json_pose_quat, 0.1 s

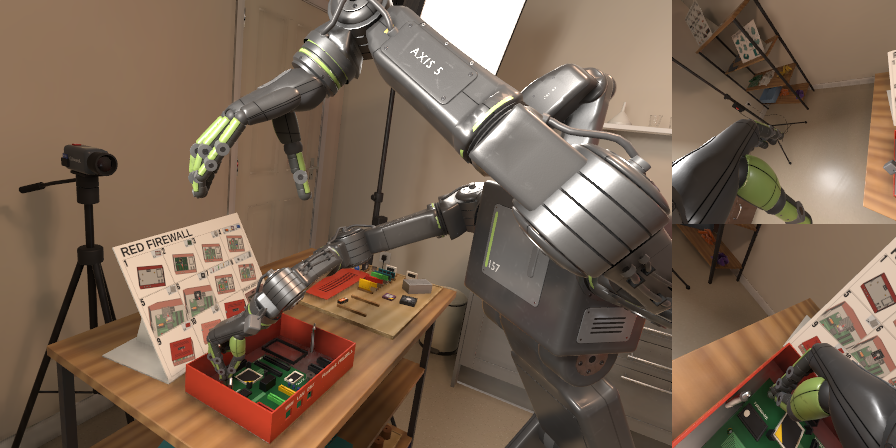R 597 -136 52, -1 0 -100, 90 -45 -1, 0, tips 14 42 123, 23 48 125, 6 50 124, -10 43 56, -22 42 51. L 578 121 478, 0 0 -100, -100 0 0, 96, tips 15 12 123, 21 -106 124, 4 -106 125, -13 -107 122, -28 -104 102. Base. Camera 610 605 568, -26 -93 -25, -97 24 11
{"right": {"position": [0.597, -0.136, 0.052], "rotation": [0.003, -0.850, -0.526, 0.003], "gripper": 0.000, "thumb": [0.014, 0.042, 0.123], "index": [0.023, 0.048, 0.125], "middle": [0.006, 0.050, 0.124], "ring": [-0.010, 0.043, 0.056], "little": [-0.022, 0.042, 0.051]}, "left": {"position": [0.578, 0.121, 0.478], "rotation": [0.000, 0.707, -0.707, -0.001], "gripper": 0.096, "thumb": [0.015, 0.012, 0.123], "index": [0.021, -0.106, 0.124], "middle": [0.004, -0.106, 0.125], "ring": [-0.013, -0.107, 0.122], "little": [-0.028, -0.104, 0.102]}, "base": [0.000, 0.000, 0.000]}

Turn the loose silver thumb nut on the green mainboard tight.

{"right": {"position": [0.597, -0.138, 0.052], "rotation": [0.006, -0.696, -0.718, -0.002], "thumb": [0.015, 0.044, 0.123], "index": [0.024, 0.049, 0.125], "middle": [0.005, 0.050, 0.124], "little": [-0.021, 0.042, 0.051]}, "left": {"position": [0.578, 0.120, 0.478]}}
